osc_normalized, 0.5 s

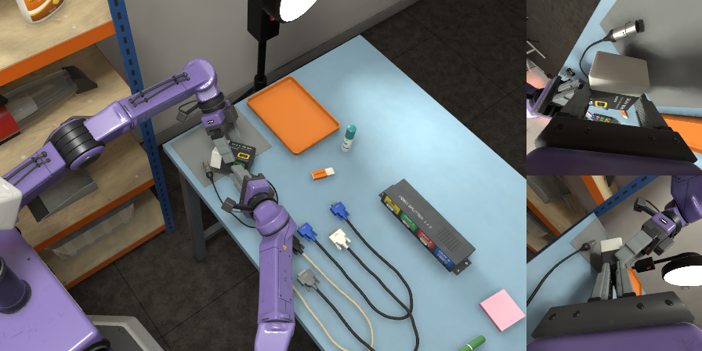R 609 -21 872, 27 91 -31, 37 20 91, 13. L 654 42 862, -6 -63 -77, 79 44 -42, 75. Camera 129 -545 2024, 39 35 -85, 72 -69 4

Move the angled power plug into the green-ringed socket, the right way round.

[0.048, 0.017, -0.023, 0.000, 0.000, 0.000, 1.00, -0.016, -0.011, 0.011, 0.000, 0.000, 0.000, -0.37]
